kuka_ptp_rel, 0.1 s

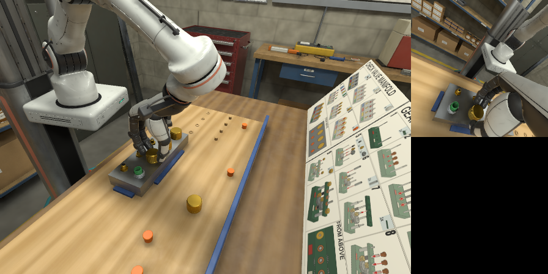R joints 32 42 69 -50 132 129, 502 -303 81, 1 0 -100, -87 49 -1, 39, tips 21 36 177, 34 97 178, 8 97 178, -14 57 85, -31 56 76. Torso joints 514. Base. Camera 694 -722 454, -10 81 -58, 99 16 6

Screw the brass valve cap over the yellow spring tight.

PTP_REL {A1 -2.03, A2 -1.95, A3 3.31, A4 -2.57, A5 -4.44, A6 -5.98}
GRIP(39.3)
SET_ring({ring_x 0.0, ring_y -0.5, ring_z 1.0})
SET_little({little_x 0.3, little_y -1.2, little_z 6.1})
